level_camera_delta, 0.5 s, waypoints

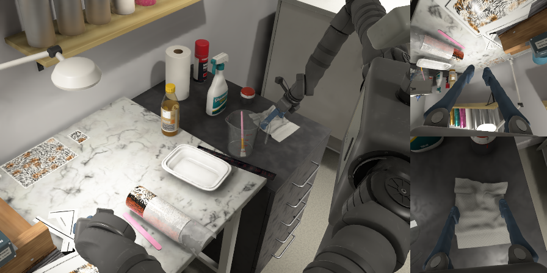R 342 1029 1326, -30 91 30, 71 0 70, 102. L -194 760 563, -26 71 66, -96 -24 -12, 22. Camera 1047, 4 65 76, 100 -6 0

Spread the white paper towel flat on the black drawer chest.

R504502504500500500508 L500500500
